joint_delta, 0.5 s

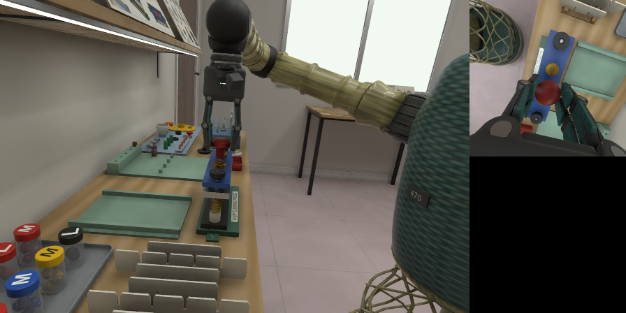R joints 109 43 91 119 -72 -95 -9, 599 -98 167, 0 -1 -100, 100 -7 1, 41. Torso joints 446. Base. Camera 617 493 315, -8 -95 -30, -100 6 7

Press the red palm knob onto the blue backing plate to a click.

R488502501508490503505489 B500500500
